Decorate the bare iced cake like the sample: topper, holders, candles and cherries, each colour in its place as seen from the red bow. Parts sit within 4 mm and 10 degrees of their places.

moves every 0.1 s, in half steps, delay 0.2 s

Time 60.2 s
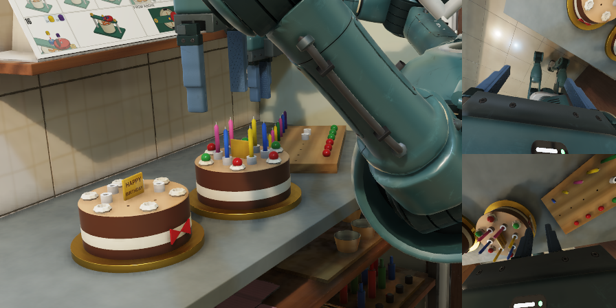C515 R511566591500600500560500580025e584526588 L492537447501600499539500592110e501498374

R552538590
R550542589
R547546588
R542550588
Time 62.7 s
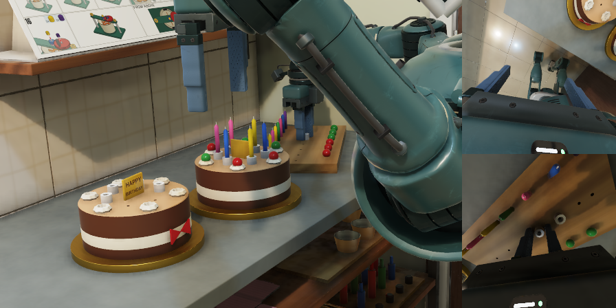C515 R536600641500600500560500580025e592542592 L492537447500600499539501592110e501498374

R500502500500500500496
R500500500500500500496
R500500500500500500496
hold
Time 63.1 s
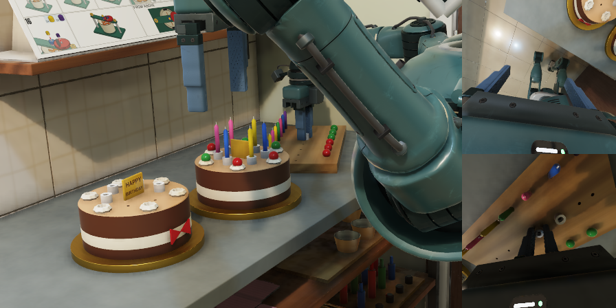C515 R536600641500600500560500580018e592542592 L492537447500600499539501592110e501498374

R500500500500500500496
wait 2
R500480500
R499458498
R493432483
R487416466
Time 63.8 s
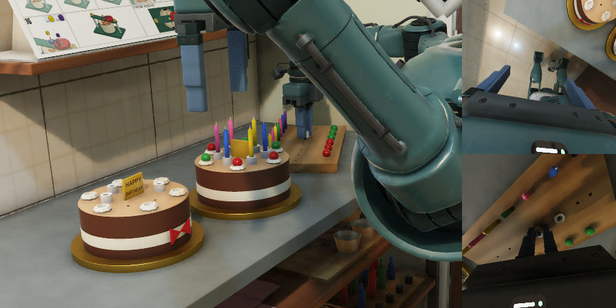C515 R536598641500600500560500580016e592541592 L492537447500600499539501592110e501498374

R480416445500498500500
R471426429e509478495
R466436418500498500500e500472496
R461444414500496500500
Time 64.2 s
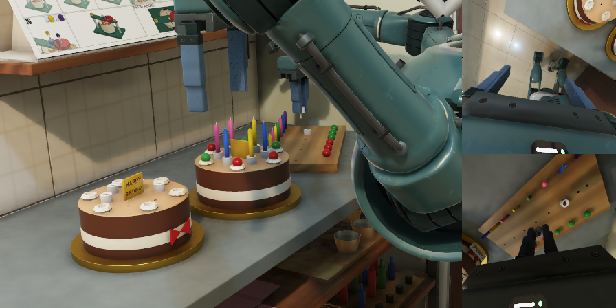C515 R533581632500600500559500580016e594538591 L492537447501600499539501592110e501498374

R460452412
R457456410497496499500
R453462407497496499500
R453466407498496501500e468470492
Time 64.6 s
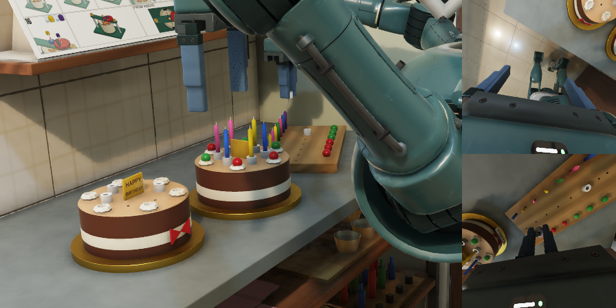C515 R524569614500600501558499582016e594533590 L492537447501600499539501592110e501498375

R450470406498496501500e465468489
R450474406500496500500e459468488
R448480406500494500500e454470486
R448482406498494501500e449470482
